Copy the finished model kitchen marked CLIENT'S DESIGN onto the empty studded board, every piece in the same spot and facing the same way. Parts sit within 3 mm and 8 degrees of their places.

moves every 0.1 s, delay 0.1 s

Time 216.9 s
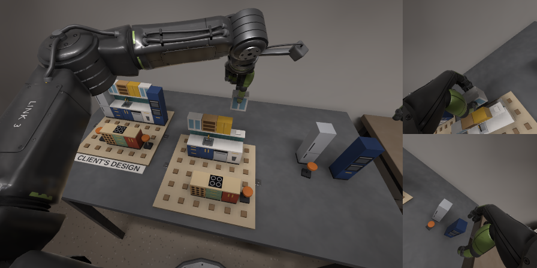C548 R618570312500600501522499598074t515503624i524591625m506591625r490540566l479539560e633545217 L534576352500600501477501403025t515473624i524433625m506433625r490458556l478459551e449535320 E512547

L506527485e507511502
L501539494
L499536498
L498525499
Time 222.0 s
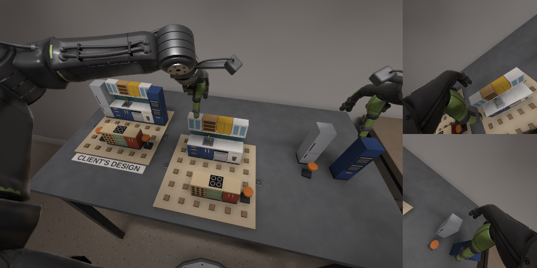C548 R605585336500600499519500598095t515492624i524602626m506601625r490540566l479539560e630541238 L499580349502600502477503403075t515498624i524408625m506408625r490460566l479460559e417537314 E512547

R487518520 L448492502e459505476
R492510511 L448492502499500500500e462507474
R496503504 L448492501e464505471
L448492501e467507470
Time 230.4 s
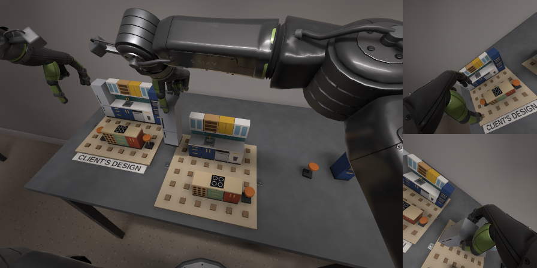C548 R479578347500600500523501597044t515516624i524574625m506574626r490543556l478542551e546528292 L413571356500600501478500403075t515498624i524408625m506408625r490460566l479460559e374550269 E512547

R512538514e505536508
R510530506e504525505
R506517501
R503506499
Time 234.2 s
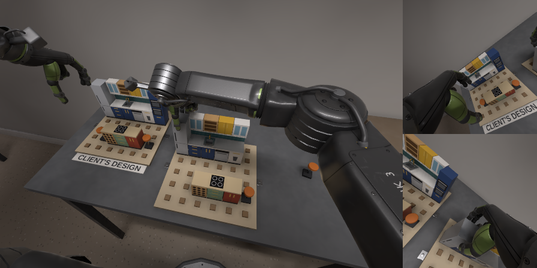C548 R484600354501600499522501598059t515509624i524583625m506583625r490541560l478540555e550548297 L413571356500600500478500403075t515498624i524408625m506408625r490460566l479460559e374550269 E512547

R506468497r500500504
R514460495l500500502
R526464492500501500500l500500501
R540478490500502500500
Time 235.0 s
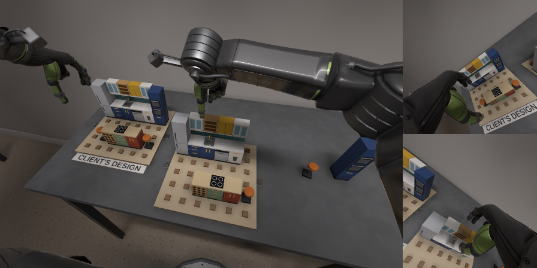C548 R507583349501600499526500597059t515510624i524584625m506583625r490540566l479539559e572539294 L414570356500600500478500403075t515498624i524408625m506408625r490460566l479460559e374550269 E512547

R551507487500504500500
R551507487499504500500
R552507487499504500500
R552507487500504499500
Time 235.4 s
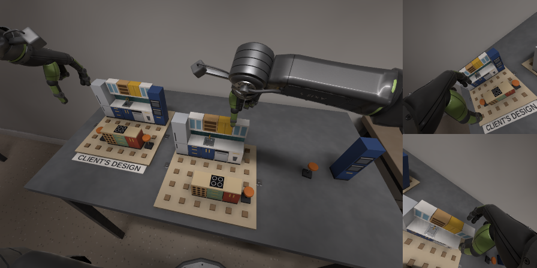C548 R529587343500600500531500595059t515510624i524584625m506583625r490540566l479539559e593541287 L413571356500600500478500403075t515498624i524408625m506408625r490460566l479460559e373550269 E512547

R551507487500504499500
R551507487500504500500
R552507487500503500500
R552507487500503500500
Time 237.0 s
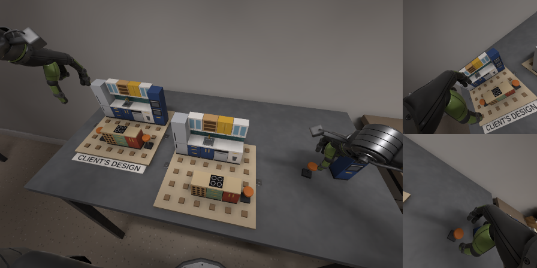C548 R598620327500600500545500589059t515510624i524584625m506583625r490540566l479539559e630558241 L413571356500600500478500403075t515498624i524408625m506408625r490460566l479460559e373550269 E512547

R500500499
hold
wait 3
R500499499
R499499499
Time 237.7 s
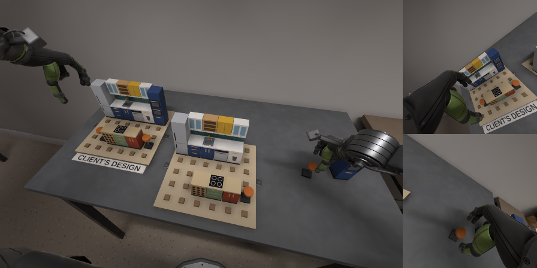C548 R598622327500600500545500589059t515510624i524584625m506583625r490540566l479539559e630559241 L413571356500600500478500403075t515498624i524408625m506408625r490460566l479460559e373550269 E512547

hold
hold
hold
R500507500t500505500i500495500m500495500
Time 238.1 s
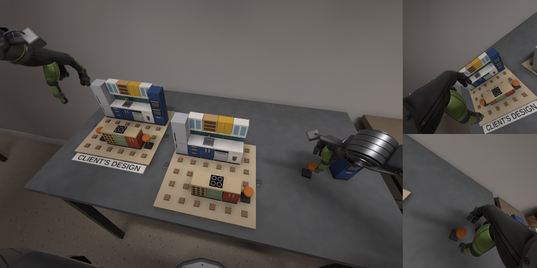C548 R597622327500600500545500589059t515510624i524584625m506583625r490540566l479539559e630559241 L413571356500600500478500403075t515498624i524408625m506408625r490460566l479460559e373550269 E512547

R500514500500499500500
R500516499t500505500i500495500m500495500
R500514499i500499500m500499500
R501510499t501510499i499495500m500495499r500500499l500500499
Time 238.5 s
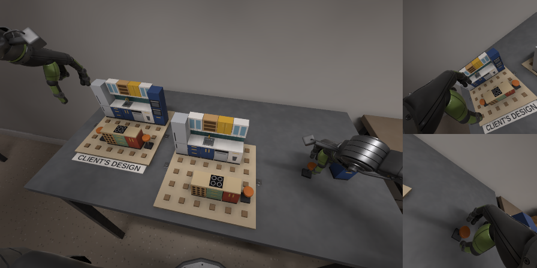C548 R597628327500600500544500590049t515515624i524578625m506578625r490540566l479539559e630561242 L413571356500600500478500403075t515498624i524408625m506408625r490460566l479460559e373550269 E512547

R501506499t500503500i500498500m500498500r500500501l501500500
Rt500509499i500494499m500495499r500500498l500500498
Rt499496500i500502500m500502500r500500501l500500501
Ri500502500
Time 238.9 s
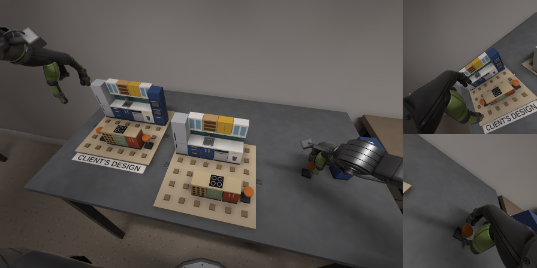C548 R597631327500600500544500590038t515522624i524574625m506574625r490540565l479539558e629563243 L413571356500600500478500403075t515498624i524408625m506408625r490460566l479460559e373550269 E512547

hold
Rt500506500i500494500m500494500
Rt500512500i500488500m500489500
Ri500488500m500489500
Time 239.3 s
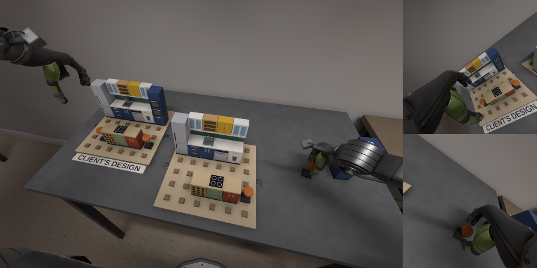C548 R597631327500600500544500590039t515520624i524573625m506574625r490540566l478539560e629563243 L413571356500600500478500403075t515498624i524408625m506408625r490460566l479460559e373550269 E512547

Rt500502500i500499500m500499500l501500499
Rt501506499i499499499m500499499r500500498l501500498
Rt502512497i499496498m500497498r500500497l501500497
Rt502512497i499494498m500495498r500500497
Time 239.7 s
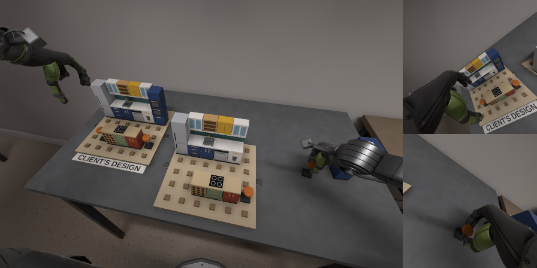C548 R597631327500600500544500590027t515527624i523569625m506568625r490540565l479539559e629563243 L413571356500600500478500403075t515498624i524408625m506408625r490460566l479460559e373550269 E512547

Rt501510498i500493499m500495499r500500497l501500497
Rt500506498i500494499m500496499r500500497
Rr500500497l500500498
Rt500507498i499495499m500497499r500500497l500500498
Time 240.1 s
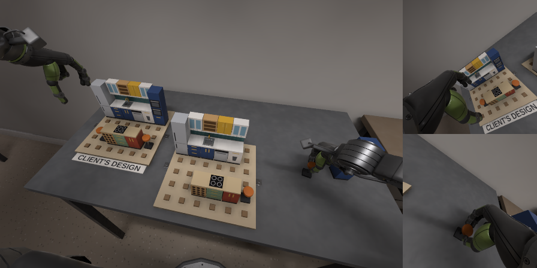C548 R597631327500600500544500590026t515527624i524568625m506567624r490540561l480539555e629563243 L413571356500600500478500403075t515498624i524408625m506408625r490460566l479460559e373550269 E512547

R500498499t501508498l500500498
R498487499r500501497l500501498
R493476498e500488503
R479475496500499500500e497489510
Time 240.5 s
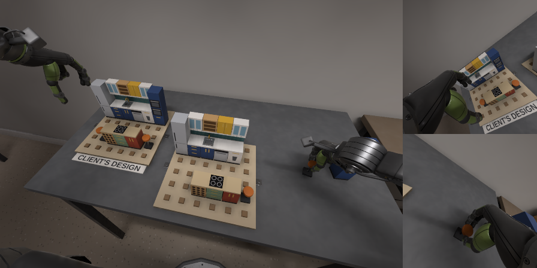C548 R596627327500600500544500590026t515527624i524568625m506567624r490540558l479540553e629562243 L413571356500600500478500403075t515498624i524408625m506408625r490460566l479460559e373550269 E512547

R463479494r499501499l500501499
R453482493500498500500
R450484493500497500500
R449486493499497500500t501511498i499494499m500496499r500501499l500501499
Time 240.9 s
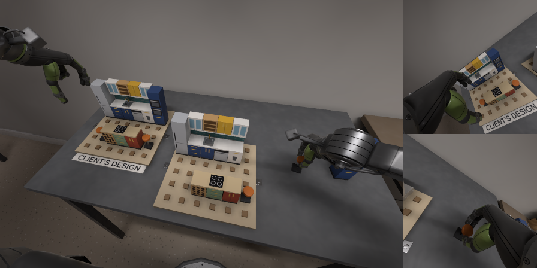C548 R580618325501600501542499591023t515529623i524566625m506566624r490541557l478541552e628559249 L413570356500600500478500403075t515498624i524408625m506408625r490460566l479460559e373550269 E512547

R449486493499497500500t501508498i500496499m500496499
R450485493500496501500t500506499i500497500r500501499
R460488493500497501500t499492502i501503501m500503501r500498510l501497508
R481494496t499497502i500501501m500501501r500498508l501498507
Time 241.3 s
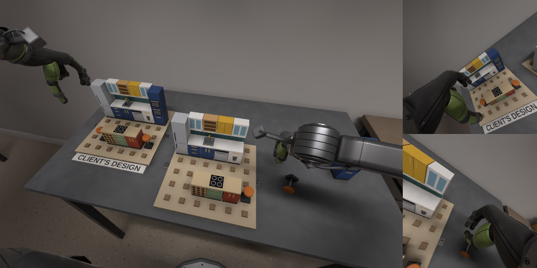C548 R557612323500600500537500593007t516539621i523561624m506562623r490542556l478542551e620558263 L413570356500600500478500403075t515498624i524408625m506408625r490460566l479460559e373550269 E512547

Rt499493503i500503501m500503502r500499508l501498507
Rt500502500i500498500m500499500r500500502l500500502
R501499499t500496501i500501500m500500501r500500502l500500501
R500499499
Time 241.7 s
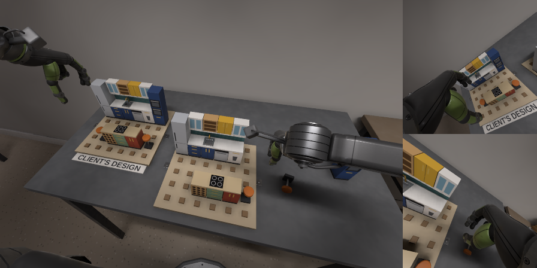C548 R555611322500600500537500593015t515534624i523562625m506564624r490540565l479539559e617558267 L413570356500600500478500403075t515498624i524408625m506408625r490460566l479460559e373550269 E512547

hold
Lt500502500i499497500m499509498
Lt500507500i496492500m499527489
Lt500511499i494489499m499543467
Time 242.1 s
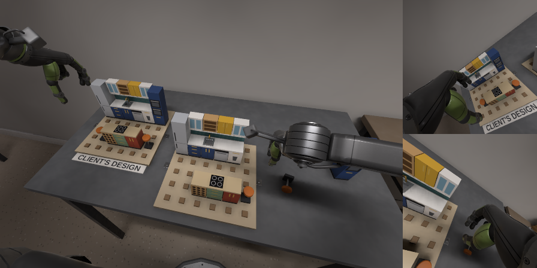C548 R555611322500600500537500593019t515530624i523564625m506564625r490540566l479539559e617558267 L413570356500600500478500403074t515499624i523407625m506414624r490460566l479460559e373550269 E512547

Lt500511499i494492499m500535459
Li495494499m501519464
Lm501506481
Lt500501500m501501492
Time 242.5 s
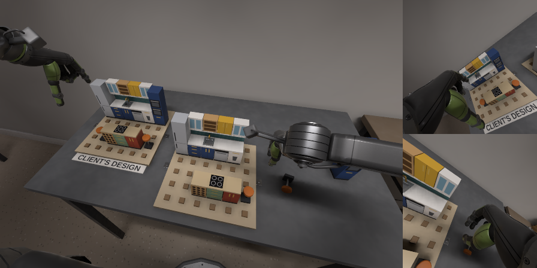C548 R555611322500600500537500593019t515530624i523564625m506564625r490540566l479539559e617558267 L413570356500600500478500403072t515512623i516395624m506455579r490460566l479460559e373550269 E512547

Lm500501497
R502496498t500491500i500509500m500508500 L502496498t500492501i500508501
R504486498t500479500i500520500m500519500 L508488497500501500500t500487501i500512501
R511476497t500474500i500524501m500525500 L517485495501503500500t500486501i500511500
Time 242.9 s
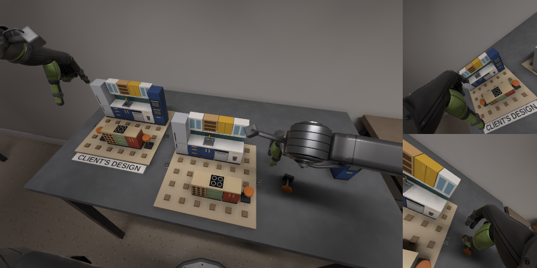C548 R555610322500600500537500593028t515526624i523569625m506569625r490540566l479539559e617558267 L413569356500600500478500403065t515509624i515402626m506457575r490460566l479460559e373550269 E512547

R525471494500499500500i500519500m500519500 L532494491501506501500i500506499
R537470492500498500500 L544504487502508501500i500508499
R543472491500497500500 L550510486502511501500i500505500
R545474491500497500500 L550514486502512501500t500497498i500505500
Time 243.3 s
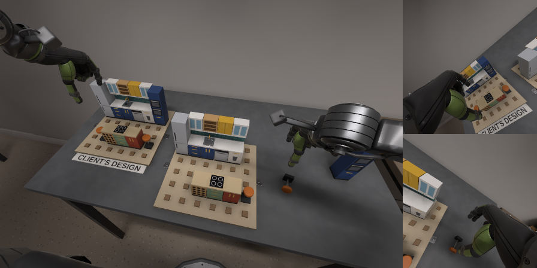C548 R567598320500600500535500594073t515503624i523591625m506591625r490540566l479539559e624552258 L428569352499600503468502405046t515496625i515413625m506457574r490460566l479460559e374549272 E512547

R545474492501496500500 L549516486503513501500t500495500i500501500
R545475492501496500500 L549517487503514501500t500496500i500507500m500500499
R546476491500497500500 L549517487503515502500t500496500i500503500m501500500
R546476491500497500500 L549516486503516502500t500497500e511496520
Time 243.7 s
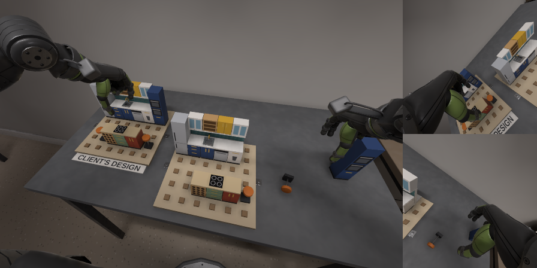C548 R587587317500600501530499596074t515502624i523592625m506591625r490540566l479539559e631549238 L450577346498600507449505414039t515492625i515419625m506457574r490460566l479460559e376549277 E512547

R546476491500496500500 L549516486503517501500t500497500
R546475491500496500500 L549516486504517501500t500497500i500505500
R544476492500497500500 L548517486504518502500t500500499i500499500m499500500
R540478492500498500500 L547517487504518502500t500499500i500499500
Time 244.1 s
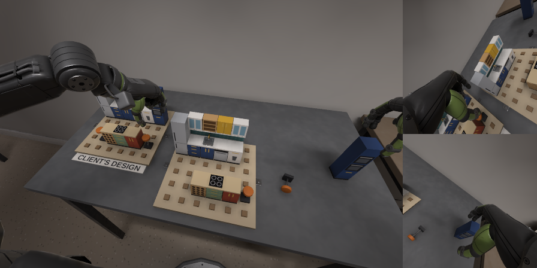C548 R607577313500600500524500597074t515502624i523592625m506591625r490540566l479539559e633549223 L471584340498599513428507431034t515488624i515421626m507457574r490460566l479460559e382548288 E512547

R531482494 L547517487503518501500
R520488495500499499500 L546516487503518501500e526502528
R510494497 L545516487504518502500e529501528
L544516487504517502500
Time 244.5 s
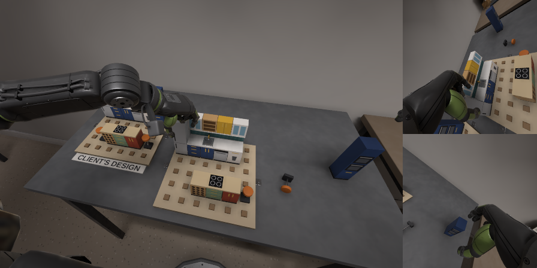C548 R619570311500600500522500597074t515502624i523592625m506591625r490540566l479539559e633549218 L492592334499598519412508454035t515488624i515419625m506457574r490460566l479460559e393550300 E512547

L544517487504517501500
L545516487504518501500
L546516486504518501500
L546517486504518501500e541507520
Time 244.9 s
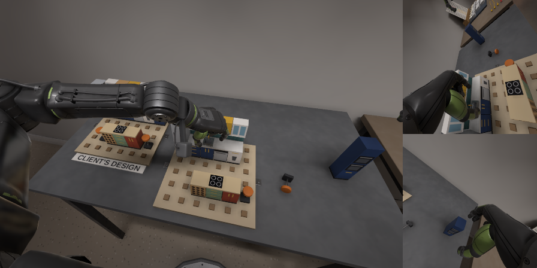C548 R619570311500600500522500597074t515502624i523592625m506591625r490540566l479539559e633549217 L512599328502597524402507480035t515488624i515419625m506457574r490460566l479460559e408552312 E512547

L546517487503518502500e544506518
L547517487503517501500e546507515
L547517486504516501500e547507512
R498498499 L547516486504516501500
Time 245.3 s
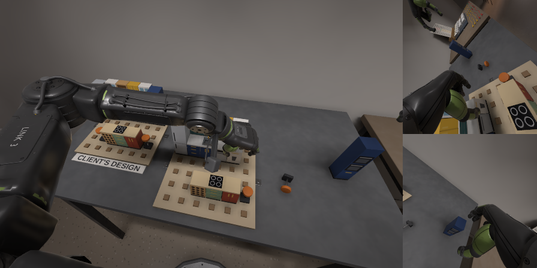C548 R619571311500600500522500597074t515502624i523592625m506591625r490540566l479539559e633549217 L534608321507596527400505507035t515488624i515419625m506457574r490460566l479460559e428556319 E512547

L547517487503515501500
L546517487503514501500
L546518487503513501500
L546518487503511500500e549511494
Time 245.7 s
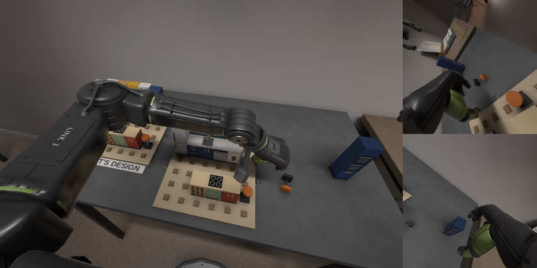C548 R619570311500600500522500597074t515502624i523592625m506591625r490540566l479539559e633549217 L555616315511595530404501529035t515488624i515419625m506457574r490460566l479460559e449559322 E512547

L544520488502510500500e547511491
L537522490502508500500e541515489
L523522493501505500500e525522490
L511518496e511522492
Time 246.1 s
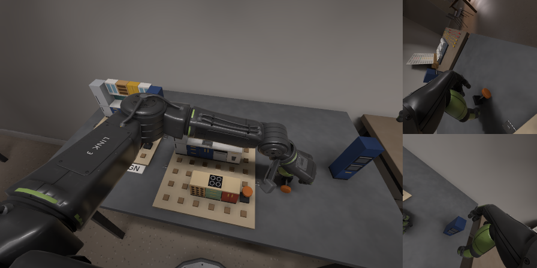C548 R619571311500600500522500597074t515502624i523592625m506591625r490540566l479539559e633549217 L573625310514594531410499543035t515488624i515419625m506457574r490460566l479460559e469564318 E512547

L502510498e505515495
hold
hold
hold
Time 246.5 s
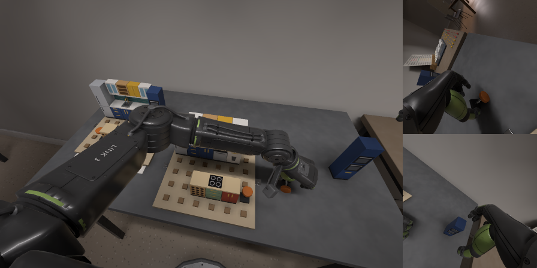C548 R619570311500600500522500597074t515502624i523592625m506591625r490540566l479539559e633549217 L575629310514594531410500543035t515488624i515419625m506457574r490460566l479460559e472571316 E512547

hold
hold
R498498499 L497499500
R497498499 L496499500
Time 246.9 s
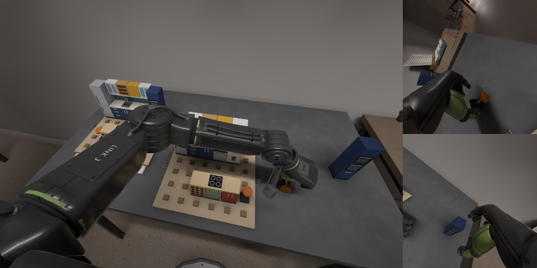C548 R619571311500600500522500597074t515502624i523592625m506591625r490540566l479539559e633549217 L575629310514594531410500543035t515488624i515419625m506457574r490460566l479460559e472571316 E512547

hold
hold
hold
L497500496499502500500t500498500i500502500
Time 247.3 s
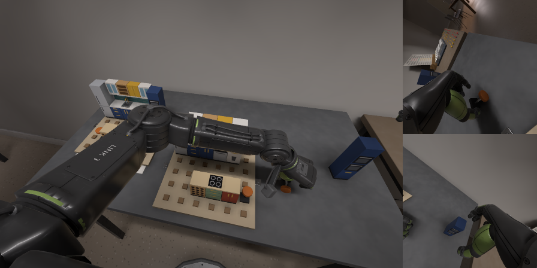C548 R619570311500600500522500597074t515502624i523592625m506591625r490540566l479539559e633549217 L574629310514594531410500543035t515488624i515419625m506457574r490460566l479460559e471571316 E512547

L495503493498503500500t500493499i500507499m500500499r500500499
L496507494t500498500i500503500m501500500r500500501
L497511497499501500500t501491499i501509499m500500498r500500499l500500499e500515496
L498514499t500500501i500499500m500500501r500500501l500501501e500521494
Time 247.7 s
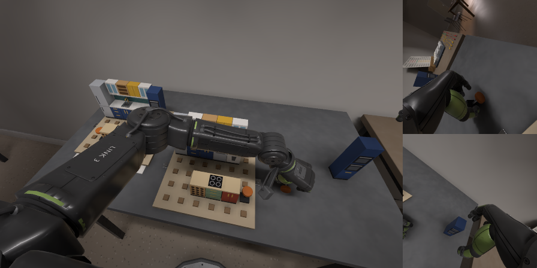C548 R619570311500600500522500597074t515502624i523592625m506591625r490540566l479539559e633549217 L573632308515595528411501546029t515484624i515423625m506457574r490460566l479460559e471572316 E512547

L499514499t500501500e501521493
L499510499m500500501e501518493
L498506499e501512495
L498503499e501506497
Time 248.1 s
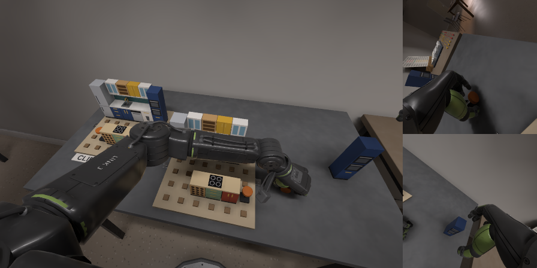C548 R618570311500600500522500597074t515502624i523592625m506591625r490540566l479539559e633549218 L573637308515595528411501546029t515483624i515423625m506457574r490460566l479461560e470581313 E512547

hold
hold
hold
Lt500487500i500511500
hold
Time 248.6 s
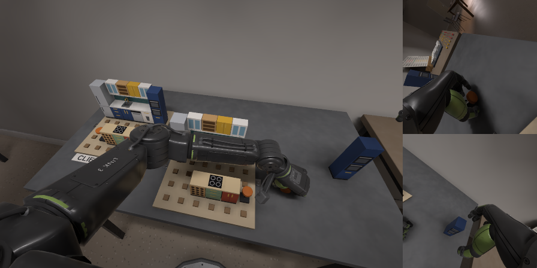C548 R619571311500600500522500597074t515502624i523592625m506591625r490540566l479539559e633549217 L573638308515595528411501546029t515484624i515423625m506457574r490460567l479461560e470582313 E512547

Lt500489500i500511500
Lt500499500i500502500r500500499
Lt501494498i501507498m500500498r500500497l500499498
Lt501489497i502512497m500500497l501500497
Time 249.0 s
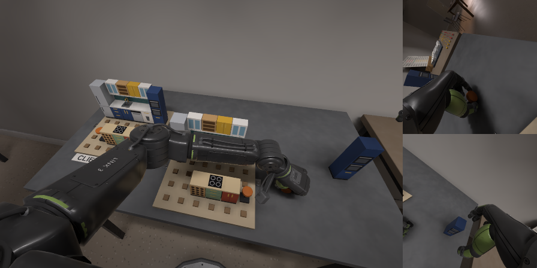C548 R619571311500600500522500597074t515502624i523592625m506591625r490540566l479539559e633549217 L573638308515595528411501546016t515475625i515431626m506457574r490460566l479461560e470582313 E512547

Lt501487497m500500497r500500497l501499497
Lt501486497i501513497m500500497r500500497l501499497
Lm500500497r500500497
Lm500500497r500500497l500500498
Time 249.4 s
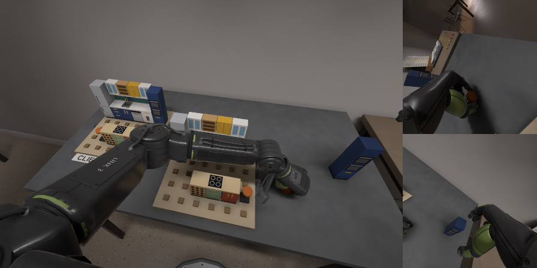C548 R619571311500600500522500597074t515502624i523592625m506591625r490540566l479539559e633549217 L573638308515595528411501546014t515473624i515432625m506457570r490460562l479460556e470582313 E512547

Li502514496m500500497r500500497l500500498
L499492499
L499480499m500500497r500499497l500499498
L495469501499499499500
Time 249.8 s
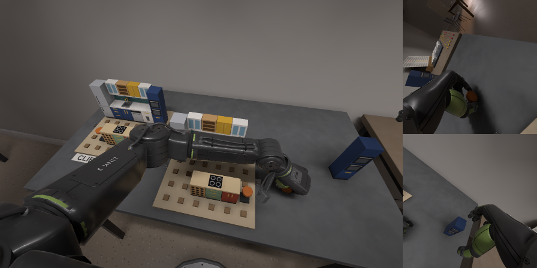C548 R619571311500600500522500597074t515502624i523592625m506591625r490540566l479539559e633549217 L573636308516595528411501546014t515473624i515433625m506457567r490460559l479460553e470582313 E512547

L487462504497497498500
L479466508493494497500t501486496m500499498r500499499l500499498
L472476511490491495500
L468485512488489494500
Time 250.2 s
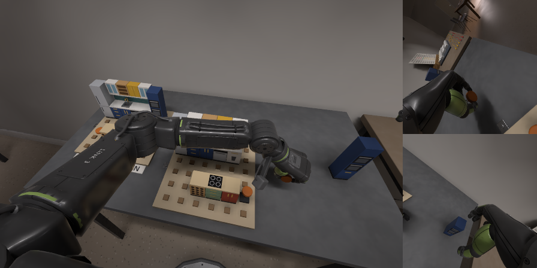C548 R618571311500600500522500597074t515502624i523592625m506591625r490540566l479539559e633549218 L567621311517596522408507539014t515473624i515433625m506456564r490459557l478459551e463577317 E512547

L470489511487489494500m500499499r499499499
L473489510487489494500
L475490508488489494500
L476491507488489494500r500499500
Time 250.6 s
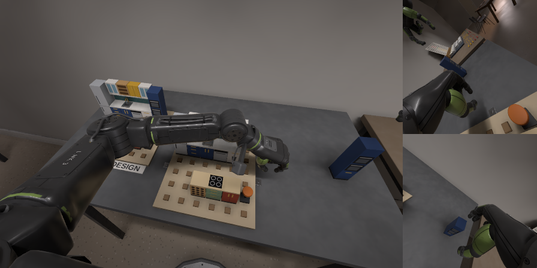C548 R619570311500600500522500597074t515502624i523592625m506591625r490540566l479539559e633549217 L555616316524597507405522520001t516464622i517442623m506455563r490458556l478458551e447580317 E512547

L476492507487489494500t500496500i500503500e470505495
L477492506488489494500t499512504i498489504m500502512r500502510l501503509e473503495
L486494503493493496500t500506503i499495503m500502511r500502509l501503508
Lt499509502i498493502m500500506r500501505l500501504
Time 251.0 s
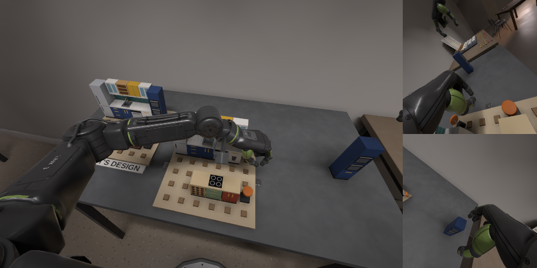C548 R619570311500600500522500597074t515502624i523592625m506591625r490540566l479539559e633549217 L546613318532595494405532500001t515465623i516440624m507457569r490459561l479461555e433582315 E512547

Li499498501m500500502r500500502l500500502
L499499499500500500500t499504501i499496501m500500502r500500502
L496491500t500514500i500486500m500500502r500500502
L492480501500499500500t500525501i499475500r500500501
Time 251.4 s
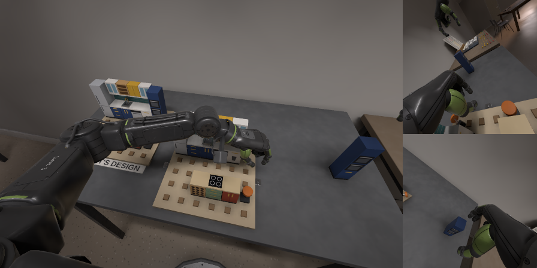C548 R619570311500600500522500597074t515502624i523592625m506591625r490540566l479539559e633549217 L546612318532594493405532499010t515471624i515435626m507457574r490459566l478461559e431582315 E512547

L480475505500496501500t501525500i500475500
L465476508499493502500t500517500
L456478511498490502500
L453480512498488502500
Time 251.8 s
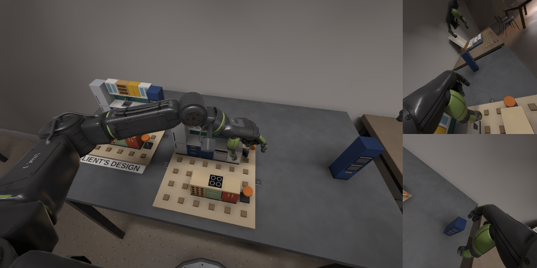C548 R619570311500600500522500597074t515502624i523592625m506591625r490540566l479539559e633549217 L535603322531595495405530491049t515497625i515409626m507457574r490459566l478461559e424577315 E512547

L452482512498486503500
L452483512498484504500
L453484512498484504500e466481483
L454485512498484504500
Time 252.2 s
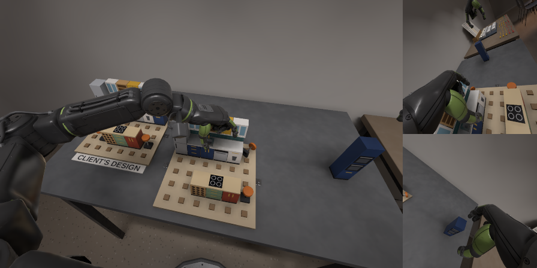C548 R619570311500600500522500597074t515502624i523592625m506591625r490540566l479539559e633549217 L514595328527596499408525469051t515498625i515408626m507457574r490459566l478461559e407571308 E512547

L454485512497483504500
L455486511497483505500
L457486511498483505500
L458486511498483504500
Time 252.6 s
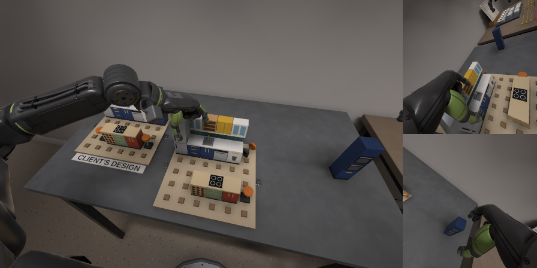C548 R619570311500600500522500597074t515502624i523592625m506591625r490540566l479539559e633549217 L495590334520598502418518446051t515498625i515408626m507457574r490459566l478461559e393563300 E512547

L458486511498483504500
L458486511498483505500
L457486511497483505500
L456485512497483504500
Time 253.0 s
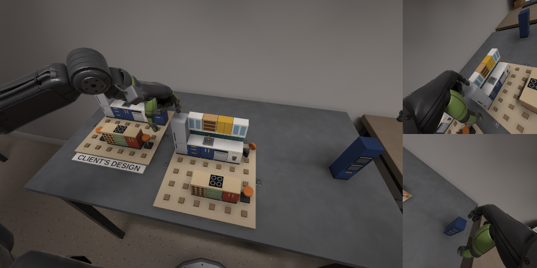C548 R619570311500600500522500597074t515502624i523592625m506591625r490540566l479539559e634549217 L476584340513599503434511425051t515498625i515408626m507457574r490459566l478461559e385559292 E512547

L455486512498483504500
L453486512498483504500
L452485512498484504500
L453485512498485504500
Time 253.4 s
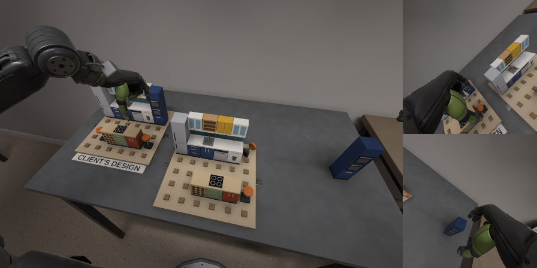C548 R619570311500600500522500597074t515502624i523592625m506591625r490540566l479539559e634549218 L456578347507600502456505410051t515498625i515408626m507457574r490459566l478461559e380555285 E512547

L453484513498487504500
L454485512499489504500
L462488509499491503500
L472491507499494502500
